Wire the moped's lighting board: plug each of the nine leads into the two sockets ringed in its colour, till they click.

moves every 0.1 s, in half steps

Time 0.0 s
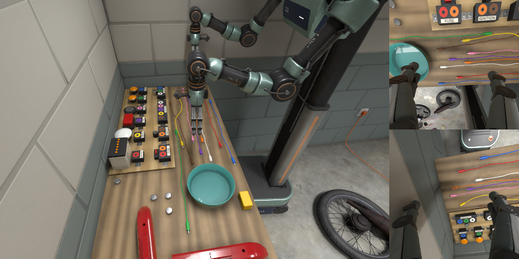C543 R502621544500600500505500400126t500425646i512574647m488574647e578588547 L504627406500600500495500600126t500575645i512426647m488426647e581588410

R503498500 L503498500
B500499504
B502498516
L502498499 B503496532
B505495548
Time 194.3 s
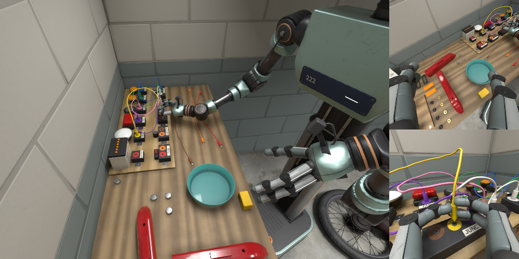C543 R455658467404508528528499596003t500489629i512508630m488510630e579621479 L541587315424561521542522588126t500575645i512426647m488426647e620621317

R502516499
R503514500
R503514500
R504518502
R505522503500502497500
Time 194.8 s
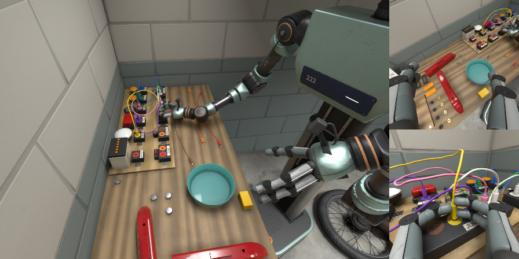C543 R455662467404508528528500596003t500489629i512508630m488510631e579622476 L541587314424561521542522588126t500575645i512426647m488426647e620621317

R508526504499502496500
R510528505499502493500
R512532508
R512534508
R511532509498500494500
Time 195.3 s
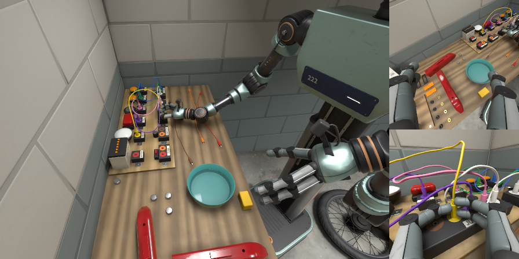C543 R456663467404509528528499596003t500489629i512508630m488510631e578623475 L542587314424561521542522588126t500575645i512426647m488426647e620621317

R509532508
hold
R509530508
R505522506500500497500
R504512505500500500500
R503504503
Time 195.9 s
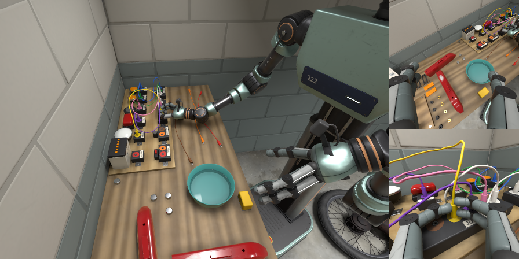C543 R456663467404509528528499596003t500489629i512508630m488510631e578623476 L542587314424561521542522588126t500575645i512426647m488426647e620621317

R500498503500500500500
R500496503501500502500
R500494503i500483489m500480487
Rt500516488i500488492m500486491
Rt500504496i500499498m500497497
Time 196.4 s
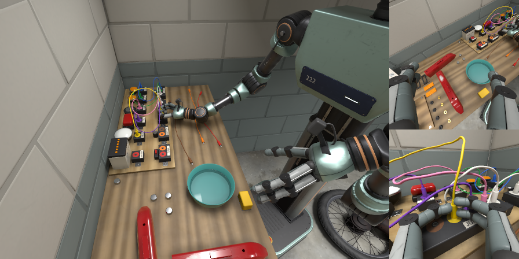C543 R456662467404509528528499596003t500489629i512508630m488510631e579623476 L541587314424561521542522588126t500575645i512426647m488426647e620621316

Rt500495500i500507500m500505499
Rt500494501i500509501m500506500
Rt500494501i500509501m500506500
Rt500495501i500505501
Rt500499500i500501500m500501500
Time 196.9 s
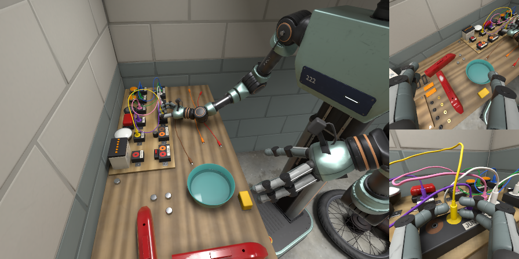C543 R455662468404508528528499596017t500482630i512517631m488516630e579622476 L541587315424561521542522588126t500575645i512426647m488426647e620621317

R504498499
R516496497
R533496498
R561494504
R584494510
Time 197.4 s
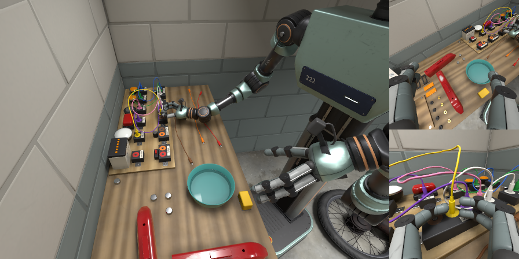C543 R461662467404509528528499596017t500482629i512516630m488516630e584622479 L541587315424561521542522588126t500575645i512426647m488426647e620621317

R606498520
R611504526500500500500
R602502524
R581496518500502500500
R549490508
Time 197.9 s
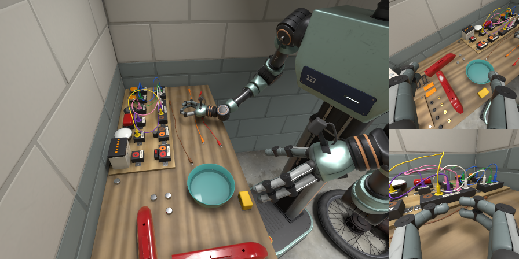C543 R486662472404509528528499596017t500483629i512516630m488516630e602616489 L541587315424561521542522588126t500575645i512426647m488426647e620621317

R525490502500500500500
R509494498
hold
hold
hold
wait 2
